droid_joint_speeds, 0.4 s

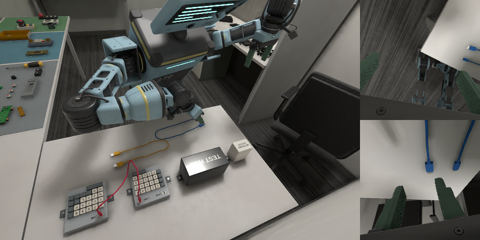R joints 127 46 -90 130 -90 58 -9, 418 -61 86, 9 52 -85, -99 -2 -12, 42. L joints 157 44 -83 104 122 -112 67, 429 216 312, 0 0 -100, 0 -100 0, 110. Torso joints 293. Base. Camera 776 -466 628, -53 44 -73, 58 81 8

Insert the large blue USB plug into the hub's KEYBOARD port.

[-0.28, -0.20, -0.14, -0.12, -0.27, -0.26, 0.33, 0.62, -0.02, 0.01, -0.01, 0.02, -0.01, 0.02, 0.00, 0.00, 0.011, 0.000, 0.000, 0.000]
